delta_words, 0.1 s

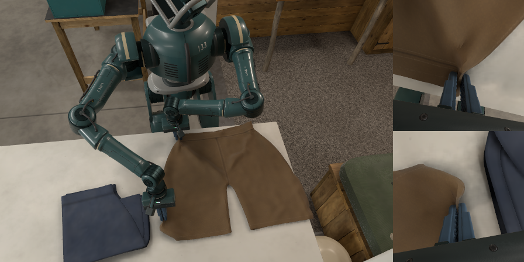R -121 1068 368, 10 94 -33, -99 7 -10, 3. L -77 1071 728, 7 100 0, -99 7 -11, 8. Base. Camera 1086, 0 82 58, 100 0 0

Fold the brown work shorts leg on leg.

R down 1 near 1 open 2 L down 3 tipaway 0 close 1 B500500500
